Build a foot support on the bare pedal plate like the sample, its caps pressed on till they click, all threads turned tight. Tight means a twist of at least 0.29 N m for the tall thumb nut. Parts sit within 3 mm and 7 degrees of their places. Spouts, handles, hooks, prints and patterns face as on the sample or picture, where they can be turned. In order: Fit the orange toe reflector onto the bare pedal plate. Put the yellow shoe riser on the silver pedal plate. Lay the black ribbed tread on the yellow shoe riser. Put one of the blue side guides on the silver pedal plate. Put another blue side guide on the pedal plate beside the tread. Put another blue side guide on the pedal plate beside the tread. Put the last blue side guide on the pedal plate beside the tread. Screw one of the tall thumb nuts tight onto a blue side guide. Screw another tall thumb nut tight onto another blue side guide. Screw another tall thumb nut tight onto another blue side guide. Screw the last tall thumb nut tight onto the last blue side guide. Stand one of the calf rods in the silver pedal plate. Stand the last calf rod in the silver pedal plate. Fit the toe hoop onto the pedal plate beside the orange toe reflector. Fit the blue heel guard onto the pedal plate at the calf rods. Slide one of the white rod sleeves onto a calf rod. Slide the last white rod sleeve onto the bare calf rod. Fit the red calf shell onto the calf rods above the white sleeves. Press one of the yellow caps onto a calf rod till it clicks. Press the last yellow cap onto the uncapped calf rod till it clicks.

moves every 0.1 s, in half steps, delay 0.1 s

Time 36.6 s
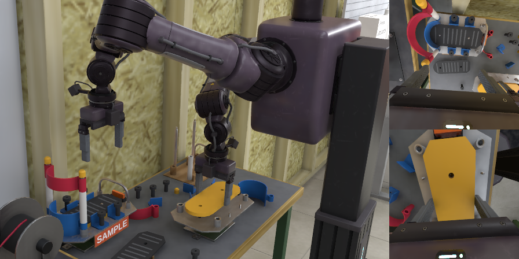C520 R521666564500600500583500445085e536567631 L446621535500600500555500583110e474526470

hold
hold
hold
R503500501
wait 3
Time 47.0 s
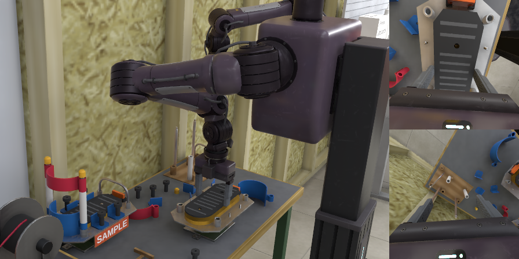C520 R523621657500600501512501401095e598533665 L521666563500600500583500445086e469569524

L504502500
hold
L505500502498500501500
hold
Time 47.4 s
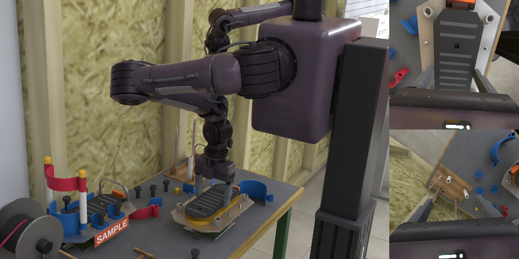C520 R523621657500600501512501401095e597533665 L521666563500600500583500445086e469569524

hold
L503510501
L503518503
L505518502
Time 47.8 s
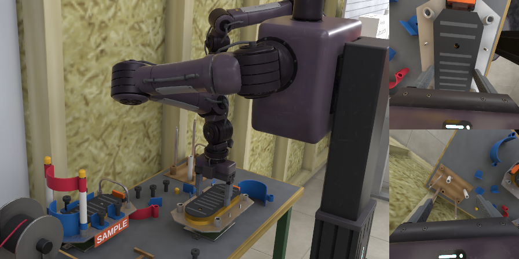C520 R523621657500600501512501401095e597533665 L521667564500600500583500445086e469569525

L505516502
L504510500
hold
R504502500
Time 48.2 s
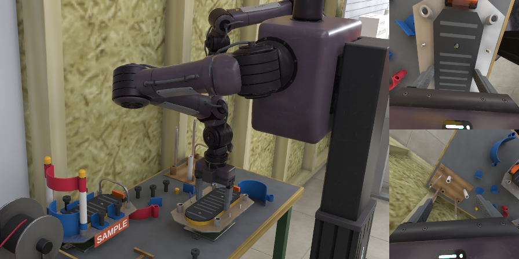C520 R523621657500600501512501401095e597533665 L521670564500600500583500445086e470571525

hold
L503504501498500501510
hold
hold
hold
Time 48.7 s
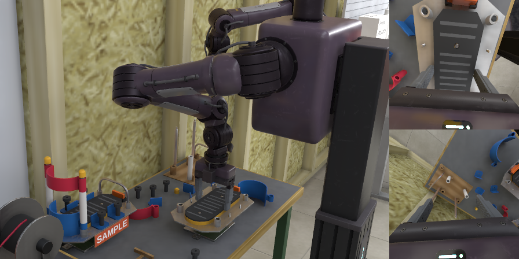C520 R523621657500600501512501401095e597533665 L521670564500600500583500445095e470571525

hold
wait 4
L504500498
hold
hold
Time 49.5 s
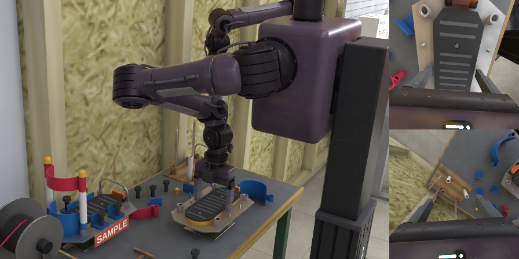C520 R523621657500600501512501401095e597533665 L521670564500600499583500445096e470571526

hold
L503490501
L500476504501502502460
L482470514500510500460
L461472525500520500460
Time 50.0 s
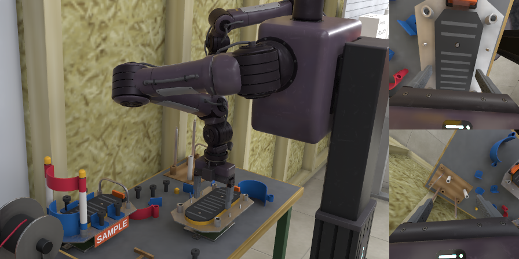C520 R523621657500600501512501401095e597533665 L520668564499600500583500444096e469570526

L435484541500532500500
L419494554500540500460e486464478
L408502559500544500460e489464485
L404506561500546500467
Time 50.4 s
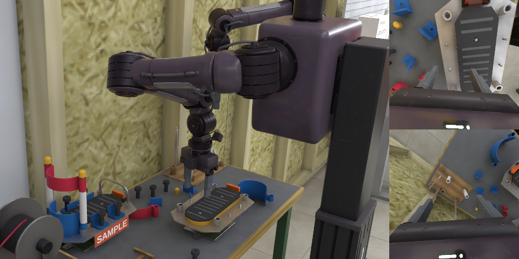C520 R523621657500600501512501401095e597533665 L507664572500600500568500427063e467562523

L406510560500546500500
L412518558500542500500
L432536544500534500500
L454550530501524502500
